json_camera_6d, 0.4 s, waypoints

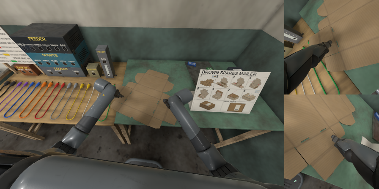R 201 130 713, -6 88 48, 15 -46 87, 27, tips 59 103 74, 33 140 100, 6 153 101, -22 144 97. L -201 72 755, -6 87 49, -15 48 -86, 29, tips 59 -103 74, 33 -143 97, 6 -154 101, -22 -144 97. Base. Camera 1462, 0 -60 -80
{"right": {"position": [0.201, 0.130, 0.713], "rotation": [-0.987, -0.124, 0.103, 0.149, -0.465, 0.873], "gripper": 0.027, "thumb": [0.059, 0.103, 0.074], "index": [0.033, 0.140, 0.100], "middle": [0.006, 0.153, 0.101], "ring": [-0.022, 0.144, 0.097]}, "left": {"position": [-0.201, 0.072, 0.755], "rotation": [0.987, 0.128, -0.097, -0.148, 0.481, -0.864], "gripper": 0.029, "thumb": [0.059, -0.103, 0.074], "index": [0.033, -0.143, 0.097], "middle": [0.006, -0.154, 0.101], "ring": [-0.022, -0.144, 0.097]}, "base": [0.000, 0.000, 0.000]}

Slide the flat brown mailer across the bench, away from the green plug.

{"right": {"position": [0.195, 0.167, 0.687], "rotation": [-0.996, -0.071, 0.059, 0.085, -0.456, 0.886], "gripper": 0.025, "thumb": [0.058, 0.103, 0.074], "index": [0.033, 0.143, 0.097], "middle": [0.006, 0.149, 0.105], "ring": [-0.022, 0.144, 0.097]}, "left": {"position": [-0.209, 0.128, 0.714], "rotation": [0.995, 0.074, -0.060, -0.087, 0.468, -0.879], "gripper": 0.028, "thumb": [0.058, -0.103, 0.074], "index": [0.033, -0.142, 0.096], "middle": [0.006, -0.152, 0.103], "ring": [-0.022, -0.144, 0.097]}, "base": [0.000, 0.000, 0.000]}
